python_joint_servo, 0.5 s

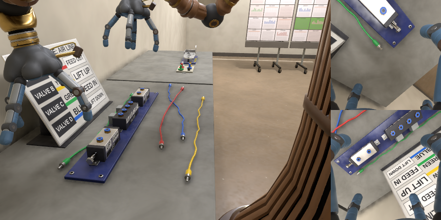R joints 43 45 -66 108 52 -109 34, 666 -153 271, 7 18 -98, 98 17 10, 177, tips 0 -98 179, 98 0 179, 0 98 179, -98 0 179. L joints 43 74 -101 72 82 -84 31, 736 325 155, -17 1 -99, -99 1 17, 176, tips 0 97 179, 146 0 158, 0 -98 179, -146 0 157. Torso joints 555. Base. Camera 359 855 414, 15 -91 -38, -99 -16 0
right.servo_j([0.757, 0.779, -1.159, 1.879, 0.914, -1.894, 0.597])
right.gripper.move(0.177)
right.move_thumb(0.000, -0.098, 0.179)
right.move_index(0.098, 0.000, 0.179)
right.move_middle(0.000, 0.098, 0.179)
right.move_ring(-0.098, 0.000, 0.179)
left.servo_j([0.746, 1.291, -1.760, 1.261, 1.437, -1.458, 0.544])
left.gripper.move(0.176)
left.move_thumb(0.000, 0.097, 0.179)
left.move_index(0.146, 0.000, 0.158)
left.move_middle(0.000, -0.098, 0.179)
left.move_ring(-0.146, 0.000, 0.157)
torso.move(0.555)
base.move(0.000, 0.000, 0.000)

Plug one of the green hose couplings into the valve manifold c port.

right.servo_j([0.839, 0.812, -1.185, 1.853, 1.072, -1.676, 0.332])
right.gripper.move(0.147)
right.move_thumb(0.000, -0.086, 0.179)
right.move_index(0.078, 0.000, 0.179)
right.move_middle(0.000, 0.078, 0.179)
right.move_ring(-0.078, 0.000, 0.179)
left.gripper.move(0.146)
left.move_thumb(0.000, 0.085, 0.179)
left.move_index(0.145, 0.000, 0.158)
left.move_middle(0.000, -0.078, 0.179)
left.move_ring(-0.146, 0.000, 0.158)
